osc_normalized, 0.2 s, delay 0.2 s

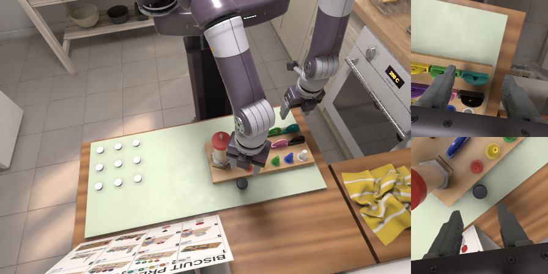R 557 -45 158, 0 0 -100, 53 85 0, 52. L 388 173 117, -12 0 -99, 1 100 0, 69. Base. Camera 824 -169 776, -53 5 -85, 19 98 -6

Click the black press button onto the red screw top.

[0.003, 0.001, -0.175, 0.000, 0.002, 0.315, -0.10, 0.000, 0.000, 0.000, 0.000, 0.000, 0.000, -0.47, 0.000, 0.000, 0.000]
